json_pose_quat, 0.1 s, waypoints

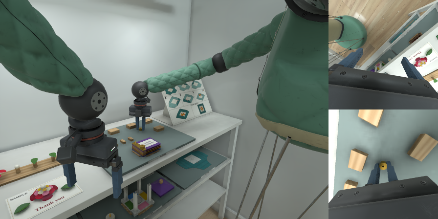R 750 -115 29, 0 -1 -100, -88 -48 0, 20. L 432 374 136, 0 0 -100, 93 36 0, 110. Base. Camera 93 570 442, 56 -77 -31, -80 -60 3
{"right": {"position": [0.750, -0.115, 0.029], "rotation": [0.002, 0.860, -0.510, 0.002], "gripper": 0.020}, "left": {"position": [0.432, 0.374, 0.136], "rotation": [0.003, 0.565, 0.825, -0.001], "gripper": 0.110}, "base": [0.000, 0.000, 0.000]}

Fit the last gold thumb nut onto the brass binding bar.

{"right": {"position": [0.738, -0.098, 0.070], "rotation": [0.001, 0.919, -0.395, 0.002], "gripper": 0.010}, "left": {"rotation": [0.000, 0.565, 0.825, -0.002]}}
